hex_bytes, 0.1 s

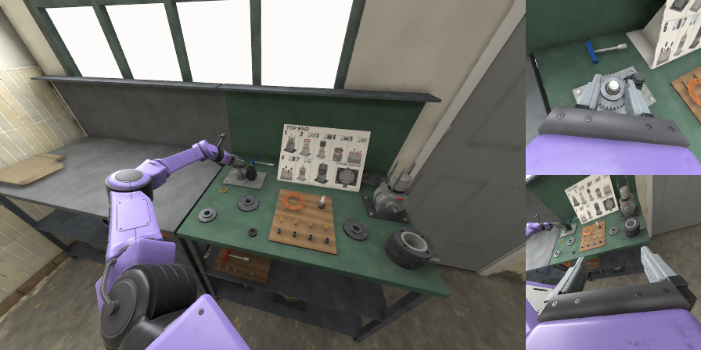R 383 216 -82, 4 50 87, 96 21 -17, 94. L -126 492 763, 60 58 54, 67 -1 -74, 43. Head 43 38. Camera 614, 0 61 79, 100 0 0

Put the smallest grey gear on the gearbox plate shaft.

8008008008008008000007927FB84F800800800B69800800
